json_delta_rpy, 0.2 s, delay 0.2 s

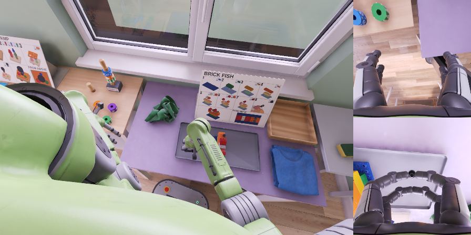R 358 34 57, 0 1 -100, -29 96 1, 10, tips 18 -13 131, 18 13 131, -18 6 131, -18 -6 131. L 234 445 196, 0 0 -100, 0 -100 0, 126, tips 18 74 147, 18 -74 147, -18 -74 147, -18 74 147. Base. Camera 91 24 892, 43 16 -89, 35 -94 0

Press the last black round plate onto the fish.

{"right": {"position": {"x": 40.6, "y": -35.2, "z": 19.6}, "rotation": {"roll": -0.1, "pitch": 0.0, "yaw": 15.4}, "grip": 0.00}}
